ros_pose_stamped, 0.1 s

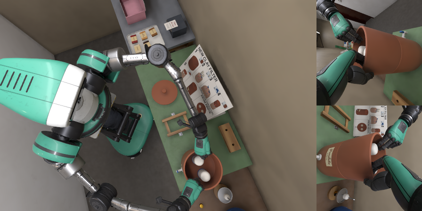R 677 -154 272, 54 4 -84, -9 100 -1, 4, tips 16 37 125, 25 56 125, 9 56 126, -10 43 56, -22 42 51. L 661 29 266, 53 3 -84, -10 99 -3, 4, tips 14 -41 124, 23 -60 125, 6 -60 125, -11 -43 56, -22 -41 51. Base. Camera 501 -15 1191, -16 19 -97, 93 37 -9
right_pose: {position: {x: 0.6770, y: -0.1535, z: 0.2720}, orientation: {x: -0.046, y: 0.959, z: 0.006, w: 0.279}}
right_gripper: {position: 0.0039}
right_thumb: {thumb_x: 0.0159, thumb_y: 0.0371, thumb_z: 0.1246}
right_index: {index_x: 0.0252, index_y: 0.0558, index_z: 0.1250}
right_middle: {middle_x: 0.0088, middle_y: 0.0562, middle_z: 0.1256}
right_ring: {ring_x: -0.0099, ring_y: 0.0428, ring_z: 0.0556}
right_little: {little_x: -0.0220, little_y: 0.0421, little_z: 0.0508}
left_pose: {position: {x: 0.6612, y: 0.0290, z: 0.2662}, orientation: {x: -0.050, y: 0.959, z: 0.000, w: 0.279}}
left_gripper: {position: 0.0039}
left_thumb: {thumb_x: 0.0145, thumb_y: -0.0410, thumb_z: 0.1239}
left_index: {index_x: 0.0227, index_y: -0.0600, index_z: 0.1249}
left_middle: {middle_x: 0.0058, middle_y: -0.0597, middle_z: 0.1251}
left_ring: {ring_x: -0.0106, ring_y: -0.0428, ring_z: 0.0557}
left_little: {little_x: -0.0220, little_y: -0.0414, little_z: 0.0510}
base: {forward: 0.0000, left: 0.0000, turn_left: 0.000}

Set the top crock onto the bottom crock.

right_pose: {position: {x: 0.6750, y: -0.1536, z: 0.2722}, orientation: {x: -0.046, y: 0.959, z: 0.005, w: 0.278}}
right_gripper: {position: 0.0062}
right_thumb: {thumb_x: 0.0158, thumb_y: 0.0362, thumb_z: 0.1246}
right_index: {index_x: 0.0257, index_y: 0.0582, index_z: 0.1250}
right_middle: {middle_x: 0.0096, middle_y: 0.0586, middle_z: 0.1255}
right_ring: {ring_x: -0.0100, ring_y: 0.0426, ring_z: 0.0557}
right_little: {little_x: -0.0216, little_y: 0.0421, little_z: 0.0508}
left_pose: {position: {x: 0.6601, y: 0.0295, z: 0.2660}, orientation: {x: -0.050, y: 0.959, z: 0.001, w: 0.278}}
left_gripper: {position: 0.0060}
left_thumb: {thumb_x: 0.0145, thumb_y: -0.0400, thumb_z: 0.1234}
left_index: {index_x: 0.0227, index_y: -0.0624, index_z: 0.1244}
left_middle: {middle_x: 0.0058, middle_y: -0.0616, middle_z: 0.1246}
left_ring: {ring_x: -0.0108, ring_y: -0.0431, ring_z: 0.0552}
left_little: {little_x: -0.0213, little_y: -0.0405, little_z: 0.0519}
base: {forward: 0.0001, left: 0.0000, turn_left: 0.000}
